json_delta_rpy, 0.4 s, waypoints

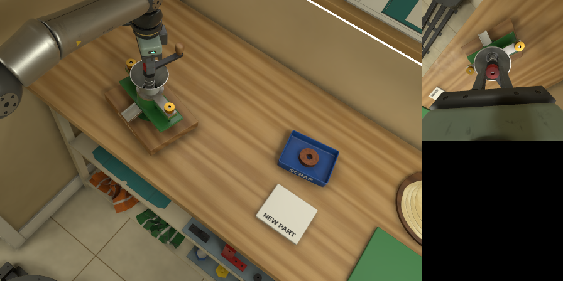R 715 -7 230, 0 0 -100, 60 80 0, 28. Base. Camera 225 -476 1052, 44 23 -87, 60 -79 10

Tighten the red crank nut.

{"arm": {"position": {"x": 0.0, "y": 0.0, "z": -1.0}, "rotation": {"roll": 0.0, "pitch": 0.0, "yaw": -52.0}, "grip": 0.00}, "base": {"forward": 0.0, "left": -0.3, "turn_left": 0.0}}
